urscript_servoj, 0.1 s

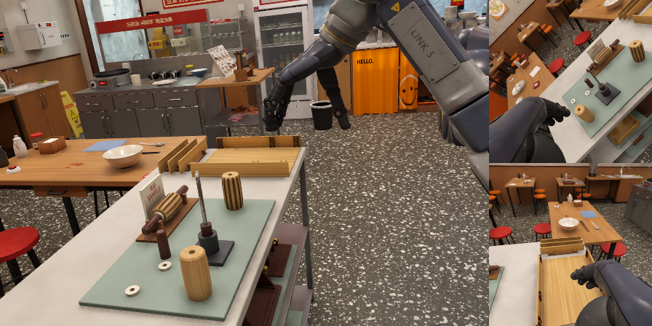R joints 72 97 -57 90 96 -74 51, 532 -300 363, 17 54 -82, 96 -29 0, 96, tips 15 -12 123, 21 106 124, 4 106 125, -13 107 122, -28 104 102. L joints 96 97 -34 97 102 -107 9, 325 423 392, 0 0 -100, -100 0 0, 96, tips 15 12 123, 21 -106 124, 4 -106 125, -13 -107 122, -28 -104 102. Torso joints 522. Base. Camera 114 1046 581, 45 -82 -36, -89 -44 -12
servoj([1.2502, 1.6851, -0.9937, 1.5633, 1.6680, -1.2960, 0.8850]) # right
rq_move(0) # right
set_thumb([0.015, -0.012, 0.123]) # right
set_index([0.021, 0.106, 0.124]) # right
set_middle([0.004, 0.106, 0.125]) # right
set_ring([-0.013, 0.107, 0.122]) # right
set_little([-0.028, 0.104, 0.102]) # right
servoj([1.6812, 1.6903, -0.6019, 1.6883, 1.7785, -1.8627, 0.1579]) # left
rq_move(0) # left
set_thumb([0.015, 0.012, 0.123]) # left
set_index([0.021, -0.106, 0.124]) # left
set_middle([0.004, -0.106, 0.125]) # left
set_ring([-0.013, -0.107, 0.122]) # left
set_little([-0.028, -0.104, 0.102]) # left
set_torso([0.522])
set_base([0.000, 0.000, 0.0000])

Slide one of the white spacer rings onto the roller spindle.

servoj([1.2487, 1.6862, -0.9947, 1.5637, 1.6668, -1.2952, 0.8863]) # right
servoj([1.6805, 1.6890, -0.6035, 1.6859, 1.7777, -1.8623, 0.1567]) # left
set_base([0.019, 0.039, 0.0001])
